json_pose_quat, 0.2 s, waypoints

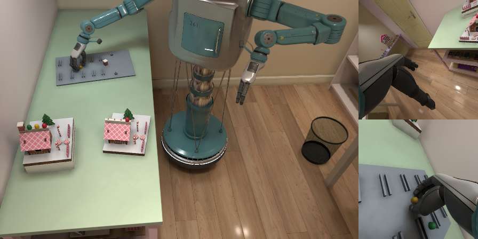R 293 -639 24, 0 0 -100, 97 -24 0, 29, tips 15 25 124, 24 69 126, 7 69 126. L 412 294 313, 0 0 -100, -100 0 0, 96, tips 15 12 123, 21 -106 124, 4 -106 125. Base. Camera 1407 399 1162, -64 -24 -73, -41 91 6
{"right": {"position": [0.293, -0.639, 0.024], "rotation": [0.001, 0.788, 0.615, -0.003], "gripper": 0.029, "thumb": [0.015, 0.025, 0.124], "index": [0.024, 0.069, 0.126], "middle": [0.007, 0.069, 0.126]}, "left": {"position": [0.412, 0.294, 0.313], "rotation": [0.000, 0.707, -0.708, 0.001], "gripper": 0.096, "thumb": [0.015, 0.012, 0.123], "index": [0.021, -0.106, 0.124], "middle": [0.004, -0.106, 0.125]}, "base": [0.000, 0.000, 0.000]}

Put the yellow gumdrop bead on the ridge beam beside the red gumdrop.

{"right": {"rotation": [0.002, 0.788, 0.615, -0.003], "gripper": 0.022, "thumb": [0.015, 0.029, 0.124], "index": [0.024, 0.064, 0.126], "middle": [0.007, 0.064, 0.125]}}
